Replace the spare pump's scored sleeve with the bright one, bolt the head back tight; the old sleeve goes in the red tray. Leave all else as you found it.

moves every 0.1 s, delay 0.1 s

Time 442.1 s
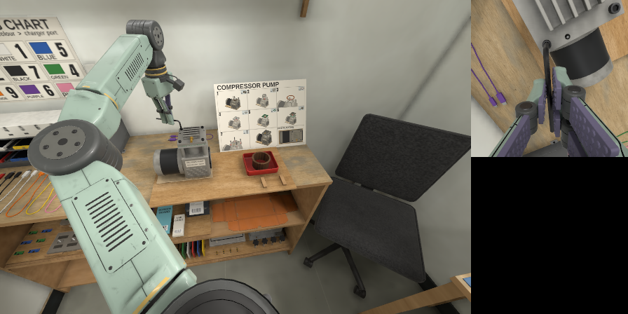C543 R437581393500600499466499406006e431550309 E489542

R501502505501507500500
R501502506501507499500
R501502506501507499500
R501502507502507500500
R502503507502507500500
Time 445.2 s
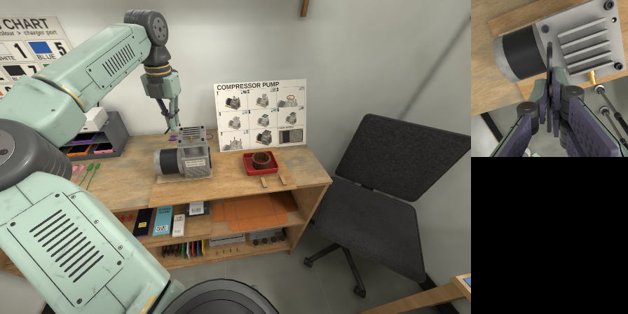C543 R449575375499600500599501514004e424538291 E489542

R519500495500442499500
R517500497500443500500e504495501
R514500502500443500500e500508509
R511501506500442500500e502507511
R507501511500442500500e506505513
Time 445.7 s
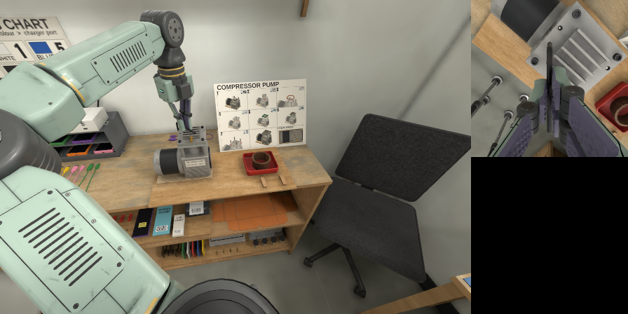C543 R457576374500600500535500594004e426537292 E489542

R503502514500442500500e508500511
R498502515500441500500e507502511
R495501514500445500500e505503509
R496502507501463500500e502502504
R499502500501486500500
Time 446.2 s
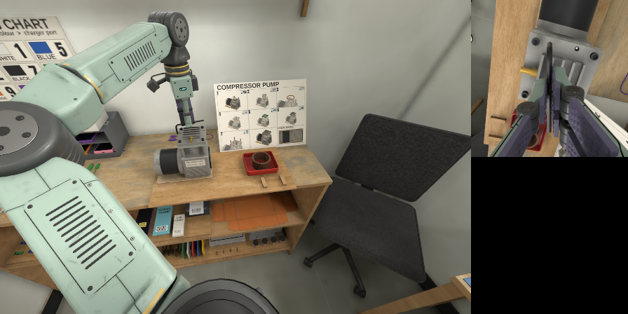C543 R457577381500600499444501583004e429537298 E489542

hold
R500500499
hold
hold
R502505495
R504509490
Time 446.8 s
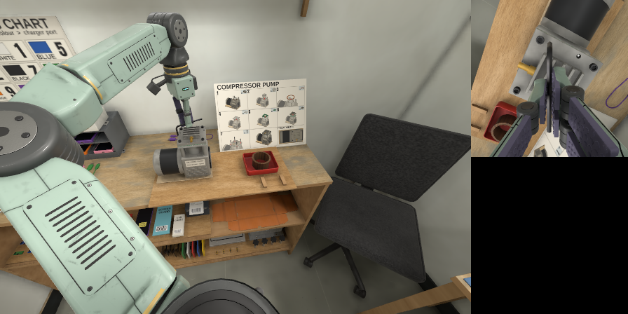C543 R457578379500600500442500581004e428537296 E489542

R503508492
R501505497499500500500
R500505500
R500505501
R500504500
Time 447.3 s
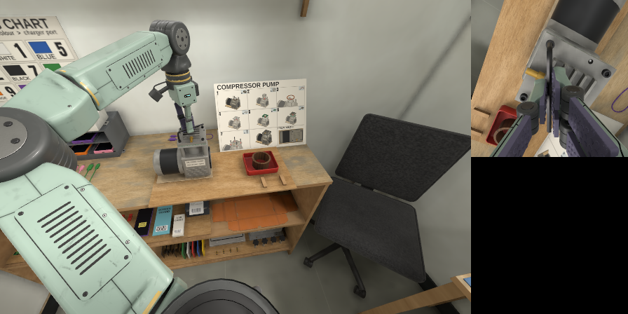C543 R458581378500600499442501581004e427538295 E489542

hold
hold
R503501493500523500500
R505501486500545500500
R503500482500554500500
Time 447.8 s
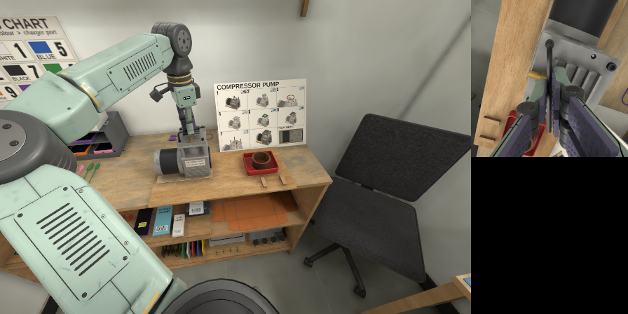C543 R459581374499600500481500598004e425540294 E489542

R500500481499554499500
R496500481499554500500
R493501482499554500500e487518493
R489501484499554500500e488516492
R486500486499556500500e490506486
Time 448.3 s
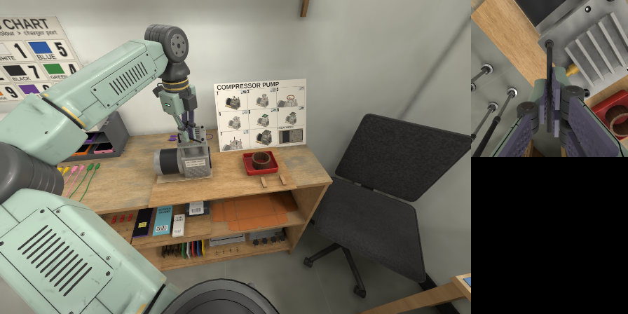C543 R456581364500600500573500569004e418548289 E489542

R483501489499555500500e493501487
R482501493500554500500e495497487
R481501496500555500500e495503492
R482501499500551501500e497499493
R487501501500537501500e500495495
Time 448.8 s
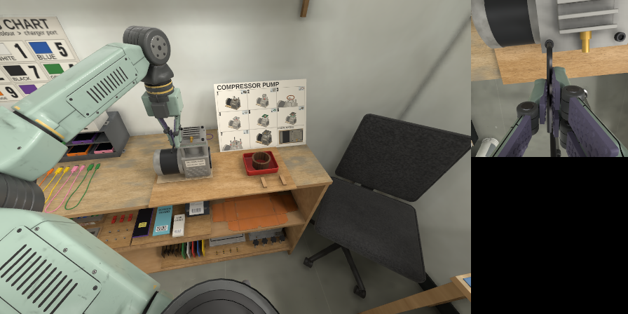C543 R447581362500600500598500479004e415548282 E489542

R492501502500522501500
R495501501499515500500
R495501501499513500500
R495501502500513500500
R496501502500513501500
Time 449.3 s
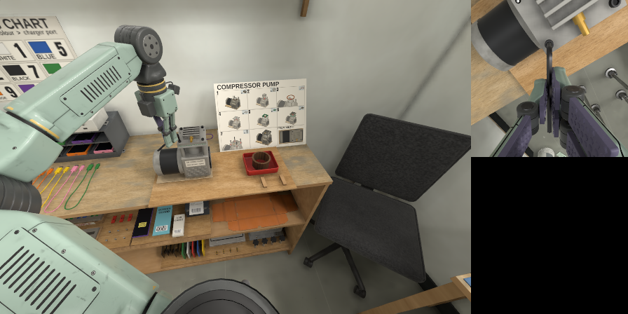C543 R445581363500600500589499454004e415549282 E489542

R496501502500513501500e501495499
R496501502500513500500e502489496
R496501502500513500500
R496501502500513500500
R496501503500513500500
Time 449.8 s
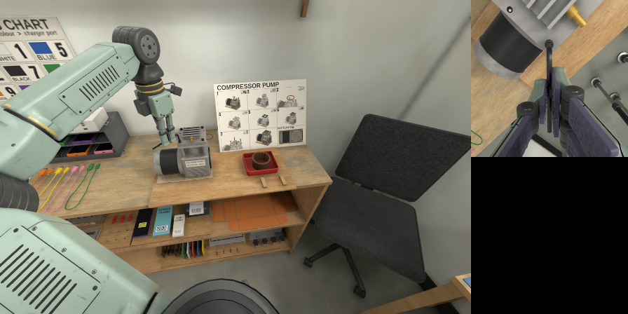C543 R443581364500600500577500436004e415547282 E489542

R496501503500513500500
R496501503500513501500
R496501503500514501500
R496501504500513500500
R497501504500513500500
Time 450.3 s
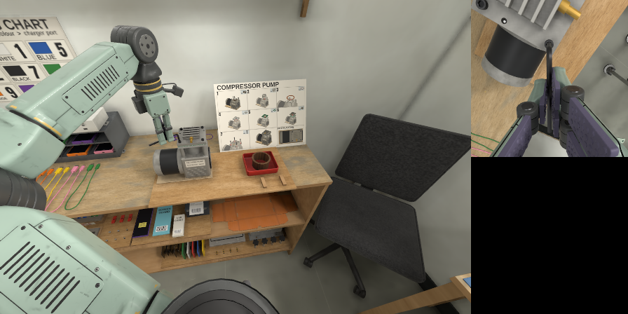C543 R441581366500600499560499420004e415549284 E489542

R497501504501514500500
R497501504501513500500
R497501504500513500500e502496500
R497501504500514500500e503491498
R498501504500514500500e503494500
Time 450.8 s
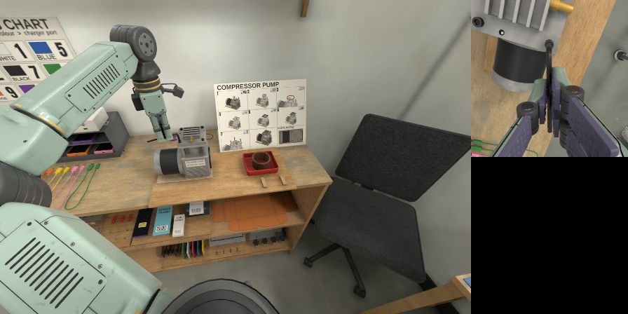C543 R440581368500600499537499407004e416547285 E489542

R498501504500514500500
R498501505501514500500
R498501505501513500500
R499501503500510500500
R499501502500507500500
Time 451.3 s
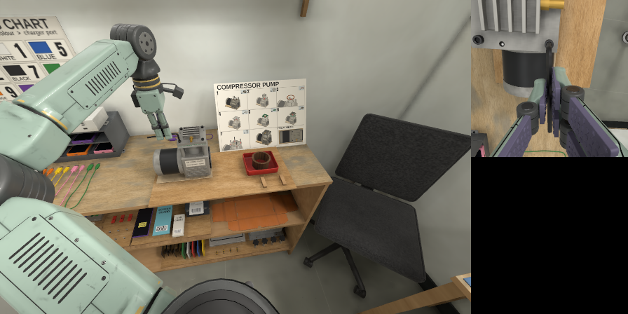C543 R439581370500600499518499402004e417547287 E489542

R499501502500506500500
R499501502501506500500
R499501502501506500500
R499501502500505500500
R499501502500505500500
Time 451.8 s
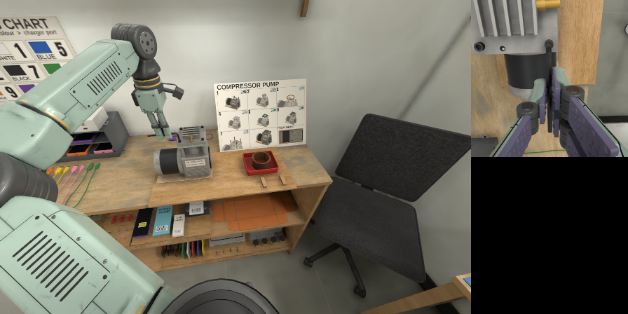C543 R439581371500600499510499401004e417548288 E489542

R499501502500506500500
R499501502500506500500
R499501503501506500500
R499501503501506500500
R499501504501507500500
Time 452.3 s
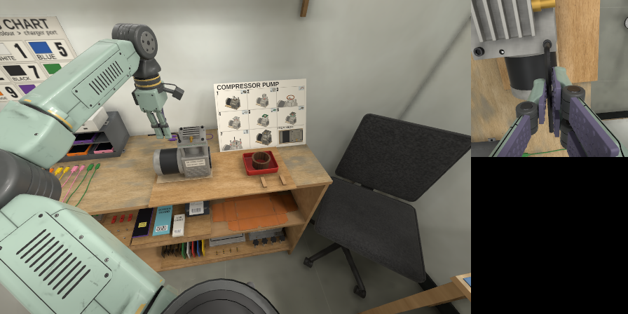C543 R439581371500600499503499400006e418548289 E489542

R499501504501507500500
R499501505501507500500
R499501506501507500500
R499502506501507500500
R499502507501507500500
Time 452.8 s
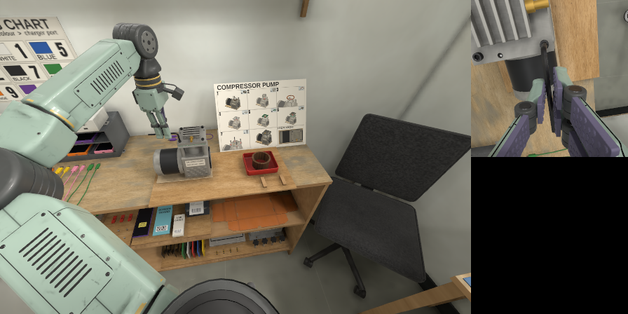C543 R439581371500600498496498400008e418549290 E489542

R500501501500499500500
hold
hold
hold
hold
R500501499502489499500
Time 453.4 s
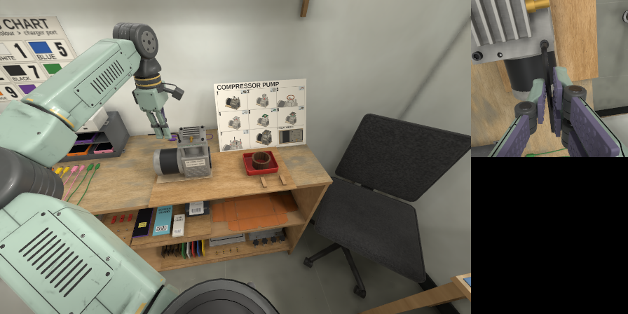C543 R439581371499600498499498400007e418548289 E489542

R501501497503478499500
R501501496502484500500
R501500499500493500500
hold
R501500500500500500500
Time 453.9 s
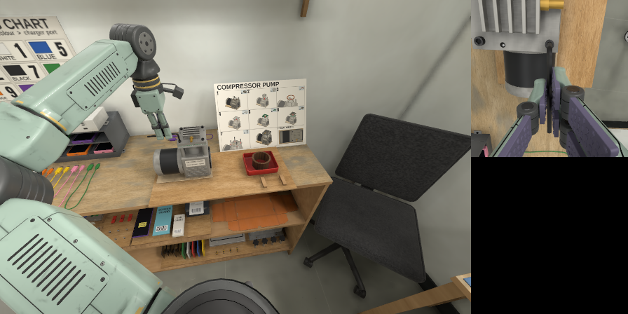C543 R439581370500600500520500402004e417547287 E489542

hold
hold
R500496500
R500492500
R500493500
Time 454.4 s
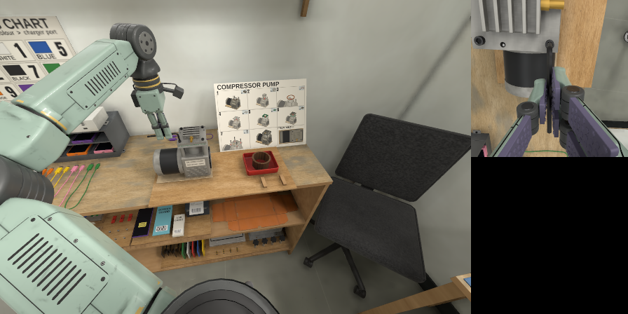C543 R440579370500600500520500402004e417547286 E489542

hold
hold
R505497494500475500500
R511493488500451500500
R515491487500442500500
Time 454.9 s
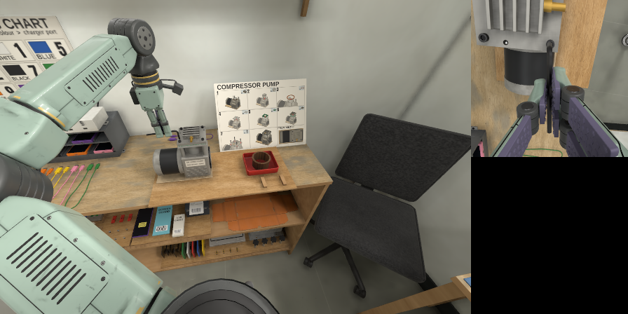C543 R442577367500600501553501415004e418543284 E489542

R518493491499442499500
R524495498499441499500
R529497506500441500500
R531498512500444500500
R532499517500444500500e516492520
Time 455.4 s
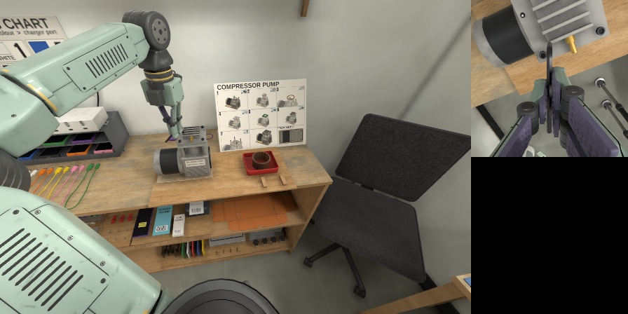C543 R453575367500600500600500497004e425531285 E489542

R530500521500445500500e510512530
R529501525500444500500e512515534
R527500528501442500500e517513534
R524500529501442500500e522503529
R519500531501441500500e524503529
